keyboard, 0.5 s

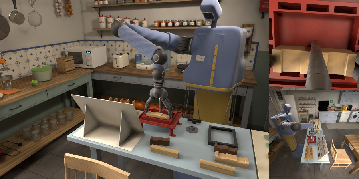R 137 567 1157, 0 100 0, 91 0 -42, 143, tips 0 -83 178, 15 82 179, -15 82 179. Base. Camera 1520, -1 33 94, 100 3 0

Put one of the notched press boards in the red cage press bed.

> z8 thumb 0 -34 -5 index 0 28 -4 middle 0 28 -4
